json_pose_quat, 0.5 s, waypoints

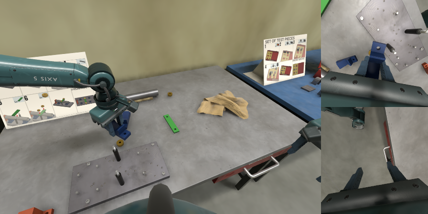R 298 -400 969, 0 0 -100, 96 27 0, 70. L 437 158 946, 0 2 -100, -85 53 0, 32. Base. Head 0 41. Camera 114 0 1336, 75 0 -66, 0 -100 0
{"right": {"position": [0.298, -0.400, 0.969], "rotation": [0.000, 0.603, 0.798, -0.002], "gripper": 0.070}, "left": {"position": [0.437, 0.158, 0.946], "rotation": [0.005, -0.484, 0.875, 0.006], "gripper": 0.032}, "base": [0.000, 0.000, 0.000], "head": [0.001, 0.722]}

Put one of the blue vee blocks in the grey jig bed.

{"right": {"rotation": [-0.001, 0.603, 0.798, -0.002]}, "left": {"position": [0.393, 0.094, 0.969], "rotation": [0.005, -0.328, 0.945, 0.002], "gripper": 0.001}, "base": [-0.001, 0.000, 0.000]}
